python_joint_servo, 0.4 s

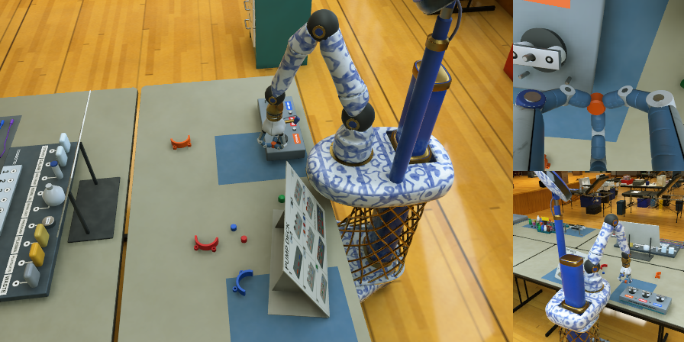R joints 35 21 8 138 -6 20 -90, 330 -140 897, 1 1 -100, 38 93 1, 16, tips 0 -19 131, 13 7 131, -13 7 132. Torso joints 579. Base. Camera 533 1178 2166, -7 -68 -73, -99 12 -1
arm.servo_j([0.612, 0.374, 0.134, 2.417, -0.104, 0.349, -1.574])
arm.gripper.move(0.016)
arm.move_thumb(0.000, -0.019, 0.131)
arm.move_index(0.013, 0.007, 0.131)
arm.move_middle(-0.013, 0.007, 0.132)
torso.move(0.579)
base.move(0.000, 0.000, 0.000)

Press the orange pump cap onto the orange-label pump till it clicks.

arm.servo_j([0.845, 0.341, 0.103, 2.390, -0.073, 0.410, -1.728])
arm.gripper.move(0.001)
arm.move_thumb(0.000, -0.011, 0.127)
arm.move_index(0.001, 0.001, 0.123)
arm.move_middle(-0.001, 0.000, 0.123)
